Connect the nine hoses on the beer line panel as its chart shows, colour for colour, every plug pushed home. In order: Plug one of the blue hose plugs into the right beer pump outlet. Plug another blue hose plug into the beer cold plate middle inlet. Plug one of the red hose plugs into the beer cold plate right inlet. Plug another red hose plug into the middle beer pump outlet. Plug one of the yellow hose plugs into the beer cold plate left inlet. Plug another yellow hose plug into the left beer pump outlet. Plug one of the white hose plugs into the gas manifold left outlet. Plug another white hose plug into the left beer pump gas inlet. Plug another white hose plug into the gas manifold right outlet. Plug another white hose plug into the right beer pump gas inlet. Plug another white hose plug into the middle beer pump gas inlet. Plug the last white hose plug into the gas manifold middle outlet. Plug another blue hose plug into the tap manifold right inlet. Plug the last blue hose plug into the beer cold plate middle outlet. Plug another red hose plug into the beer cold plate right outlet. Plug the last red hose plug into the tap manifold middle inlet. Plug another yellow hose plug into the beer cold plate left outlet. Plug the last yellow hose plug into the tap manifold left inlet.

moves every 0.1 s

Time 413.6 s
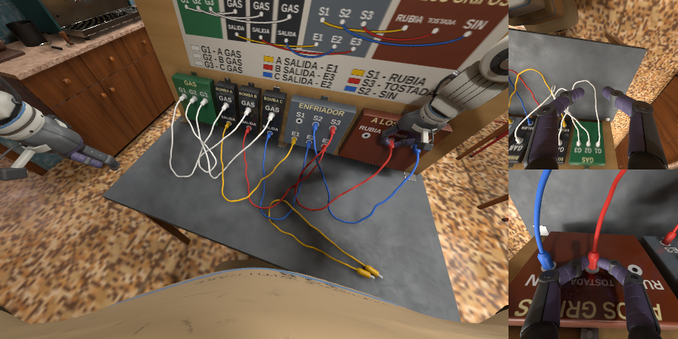C555 R611600349510595529405500532009t500487645i500513646e624524281 L409583313504598521401500517027t500522646i500478646e368510262 E500554

R502498507
R502498508
R503499509
R504499511
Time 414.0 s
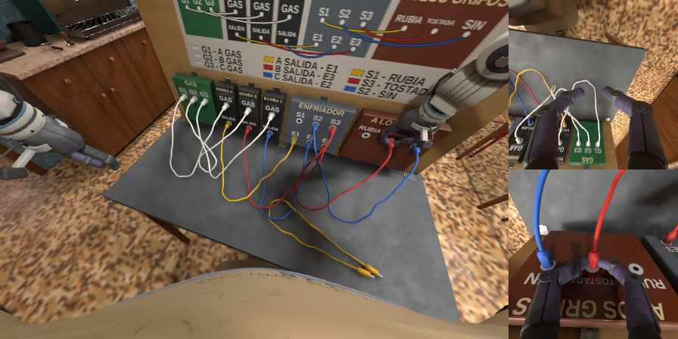C555 R611600351510595529405501532009t500487645i500513646e624524283 L409583314504598521401500517027t500522646i500478646e369510263 E500554

R503499510
hold
R502498506
hold
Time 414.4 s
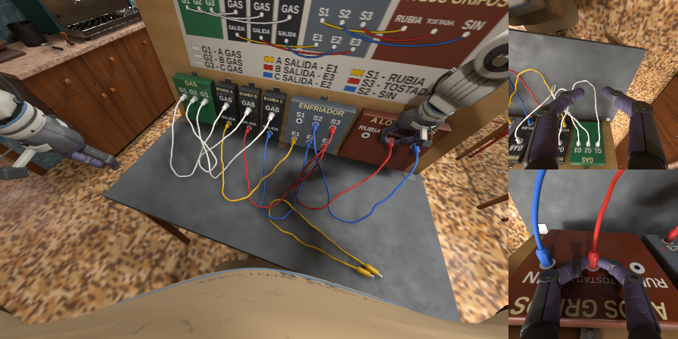C555 R612600352510595529405501532009t500487645i500513645e623524284 L409583314504598521401500517027t500522646i500478646e369510264 E500554

R501498506502501500500
hold
hold
R500498503t500519490i500471484
